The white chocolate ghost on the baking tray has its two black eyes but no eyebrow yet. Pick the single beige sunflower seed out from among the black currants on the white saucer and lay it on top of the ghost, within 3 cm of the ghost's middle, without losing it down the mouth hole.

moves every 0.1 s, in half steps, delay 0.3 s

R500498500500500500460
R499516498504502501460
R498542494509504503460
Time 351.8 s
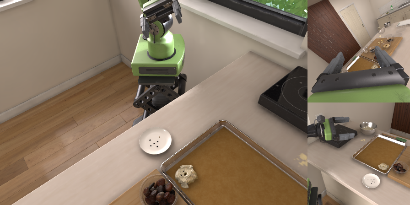C546 R499588407504507400407537499094e470563518

R497572490514506506500
R495596489519508509460
R493608490524510510473
R493612490526512509500
R495610489523512508500
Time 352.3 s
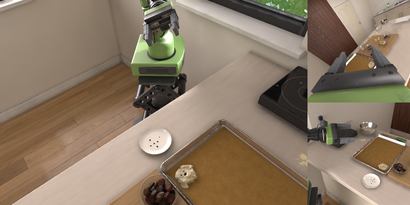C546 R499598406500514401406534504070e474561515

R495610489523510508500
R493610490526510509500
R491610490526510509500
R493608492524510510500
R493610492523510508500
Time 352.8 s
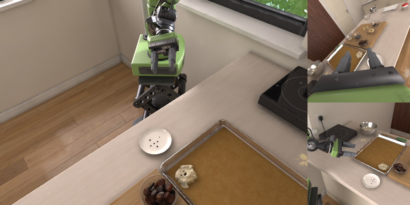C546 R497627403489534407405524520050e498558501

R493610490523510508500
R493608490526510509500e584568423
R493600492523510508500e570568433
R494586493519508507500e552564445
R494568495514506506500
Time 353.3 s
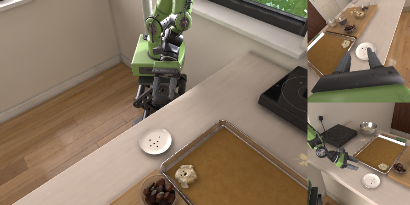C546 R495656400478551417406511532050e524569479

R494548495512504505500
R495528497
hold
hold
hold
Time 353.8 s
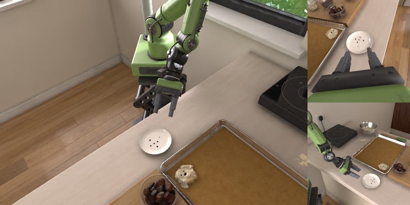C546 R494675398470561427408500538050e537584466

hold
hold
R498496501
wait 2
R498498501502500499466
R496500495512496498500
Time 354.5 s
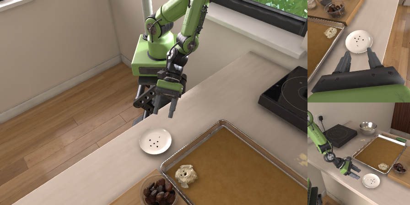C546 R494676398470561427408500538050e537585465

R494500487522490496500
R492502479530486495500
R491504478536482494500
R493504477536482494500
R494504479536482494500
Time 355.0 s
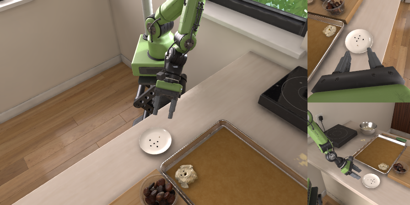C546 R494676397472567431407498536045e531581464

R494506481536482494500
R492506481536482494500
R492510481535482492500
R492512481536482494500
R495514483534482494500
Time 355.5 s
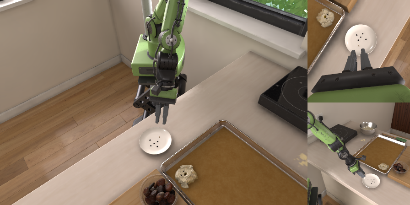C546 R492678391485587452402494519016e517579459

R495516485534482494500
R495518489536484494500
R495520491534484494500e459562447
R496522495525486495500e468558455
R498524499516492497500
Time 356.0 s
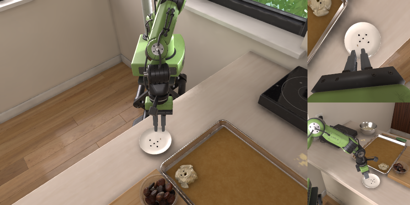C546 R491681386495598480400496501016e508587448

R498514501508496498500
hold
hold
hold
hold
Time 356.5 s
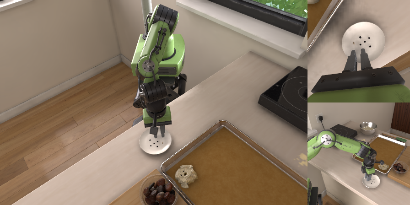C546 R490687384500600500400500491016e501599438

R506494492500510500494
R510492485500518500500
R513492480500524500500
R512496478500526500500
R511502482500520500500
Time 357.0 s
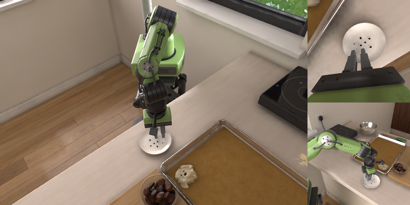C546 R491687383500600500400500495016e500600438

R507508488498514501500
R505506494498508501500
R502502499
hold
hold
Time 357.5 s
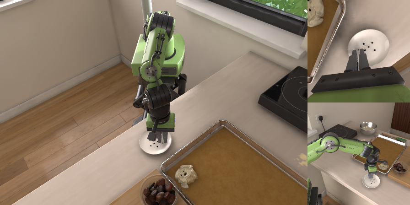C546 R493687378500600500401500512010e498604436

R499504502
R497510505
R499512504
R501506502
R501502502
hold
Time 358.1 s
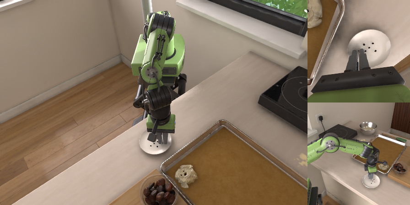C546 R493689378500600500401500513010e498604436

hold
R499498502
R499496502500500500490
hold
hold
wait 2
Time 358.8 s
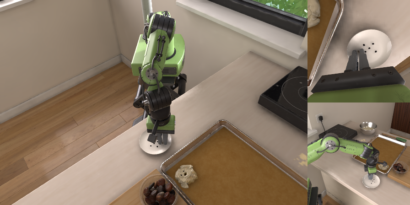C546 R493690378500600500401500513010e498605435

hold
hold
R501492502
R501486502498500501500
R500478500486500502500
R501472502470500505500
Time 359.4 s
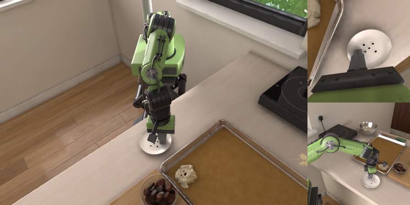C546 R493690378500600500401500513000e498605436

R501466502462500505500
R499464504464500505500
R497476503476500503500
hold
hold
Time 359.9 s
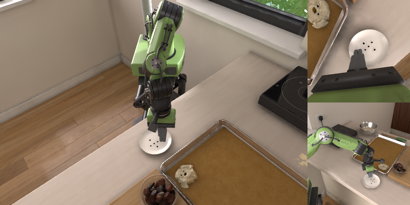C546 R493685378498598483401500513000e507595442

R500498500
hold
hold
hold
R501498504
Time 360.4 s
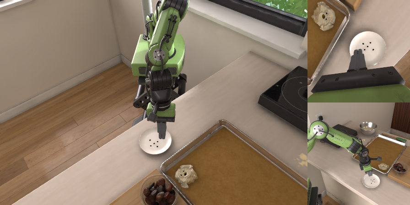C546 R493682378496596472401500513000e510590446

hold
hold
hold
R500490500490500501500
R503484497480500502500
R507478494472498504500
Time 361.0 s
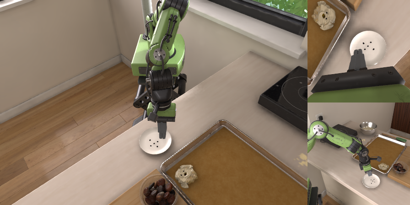C546 R493682379496596473401500513000e510590446

R509474489466498506500
R514472483462498505500
R518470476461498503500
R529470464462498505500
R541470448464498505500
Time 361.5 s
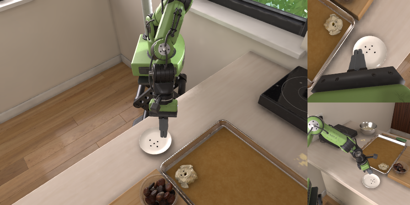C546 R495678376494588452401500512000e515586450

R555482433474496504500
R561498424488494502500
R556516429508494500500
R544528443526496496500
R525528463530498497500
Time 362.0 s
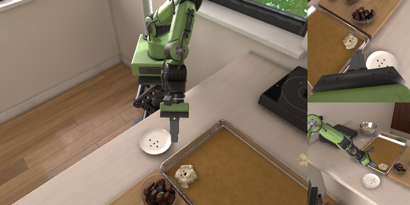C546 R505672363493571430400500509000e523587453

R511522482529498498500
R505512494522498498500
R501506498516500497500
R500502500508500500500
hold
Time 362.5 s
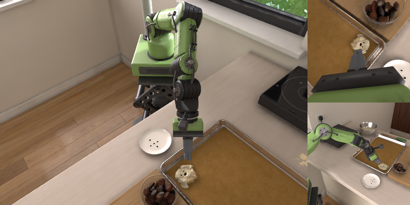C546 R514679352496584446400500506000e521600442

hold
hold
hold
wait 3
R498506494510500499500
R498516488522500498500
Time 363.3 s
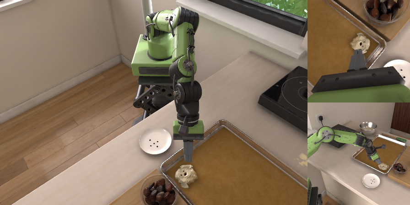C546 R514679352497587450400500506000e518603440

R495520485527500498500
R496520487525500499500
R497514488519498501500e455610468
R496508495513500500500e482604480
R499506504510502497500e500566492
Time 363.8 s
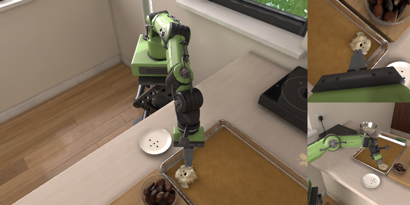C546 R514683349497593464400499506000e510612434

R500508508
hold
R499506504
Re503494503
hold
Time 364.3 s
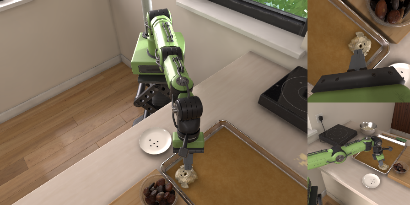C546 R513686348498596473400500507000e505632429

hold
R498492501498500499513
Re498498499
R497498503500500500500
R499498504
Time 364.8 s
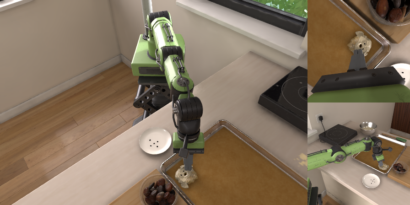C546 R514686348498596472400500506000e505632429

Re501500498
R501488502496498501500e501458502
R499474504490498501500e504408513
R502468514484500501500e525386528
R502460520475500501500e554386542
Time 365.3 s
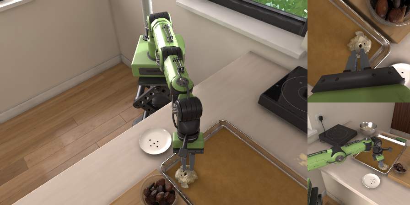C546 R513686348498596472400500506013e505632429

R501458525471500500527e572400554
R500458527466502500500
R498460530465502500500
R498464534463500503500
R498466536464500505500
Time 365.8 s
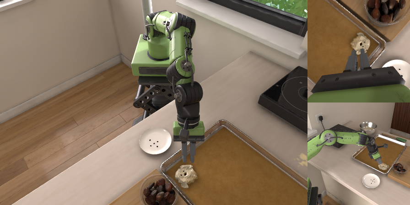C546 R514677352497589454400500506013e515606437

R500468535466500504500
R500470535468500503500
R499476532471500502500
R499482523480500502500
R499490511490500501500
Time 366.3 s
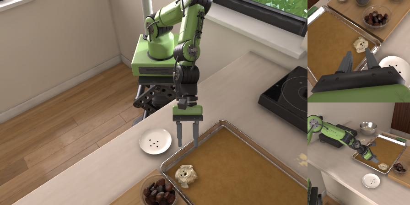C546 R514669360496570428400500506040e529592452

hold
hold
hold
hold
hold
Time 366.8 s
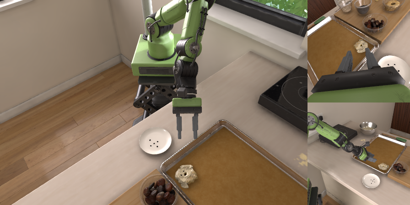C546 R514666363495560420400500506040e534589457

hold
hold
hold
hold
hold
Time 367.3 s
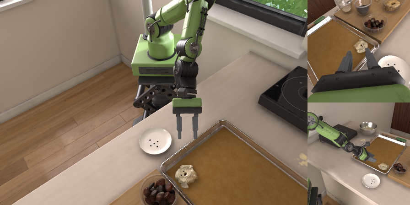C546 R514666363495560420400500506040e534589457

hold
hold
hold
hold
hold
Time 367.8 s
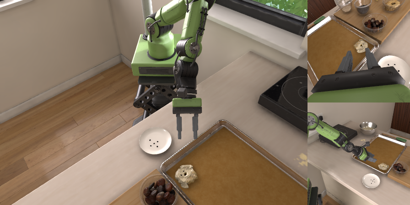C546 R514666363495560420400500506040e534589457

done
